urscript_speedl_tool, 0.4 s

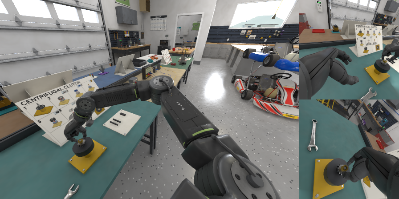R -322 403 288, 2 100 3, -92 3 -38, 12, tips 13 22 104, 13 57 105, 6 36 62, -8 34 55, -18 33 49. L -424 338 43, 41 67 62, 83 0 -55, 46, tips 13 -10 105, 20 -68 105, 5 -69 106, -8 -33 55, -18 -33 50. Base. Camera 540, 0 54 84, 100 0 0

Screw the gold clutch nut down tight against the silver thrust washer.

speedl(in_tool([-0.001, 0.003, 0.019, -0.03, 0.01, -1.59]), a=5) # right
rq_move(217) # right
set_thumb([0.000, 0.000, 0.000]) # right
set_index([0.000, 0.000, 0.000]) # right
set_middle([0.000, 0.000, 0.000]) # right
set_ring([0.000, 0.000, 0.000]) # right
set_little([0.000, 0.000, 0.000]) # right
speedl(in_tool([0.000, -0.001, 0.000, 0.00, 0.00, 0.00]), a=5) # left
rq_move(110) # left
set_thumb([0.000, 0.000, 0.000]) # left
set_index([0.000, 0.000, 0.000]) # left
set_middle([0.000, 0.000, 0.000]) # left
set_ring([0.000, 0.000, 0.000]) # left
set_little([0.000, 0.000, 0.000]) # left
set_base([0.000, 0.000, 0.000])
